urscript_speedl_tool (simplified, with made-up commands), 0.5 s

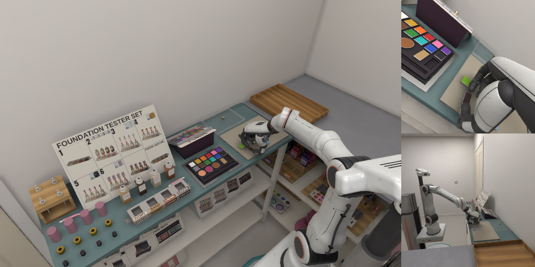R 249 917 933, 0 100 0, -66 0 76, 17, tips 24 39 155, 24 94 157, 9 61 105, -14 57 93, -31 55 85. Base. Camera 930, 0 66 75, 100 0 0

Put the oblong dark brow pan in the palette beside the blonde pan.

speedl(in_tool([0.000, 0.006, -0.001, 0.00, 0.00, 0.00]), a=5)
rq_move(225)
set_thumb([0.000, 0.005, 0.000])
set_index([0.000, -0.006, 0.000])
set_middle([0.000, 0.000, 0.000])
set_ring([0.000, 0.000, 0.000])
set_little([0.000, 0.000, 0.000])
set_base([0.000, 0.000, 0.000])
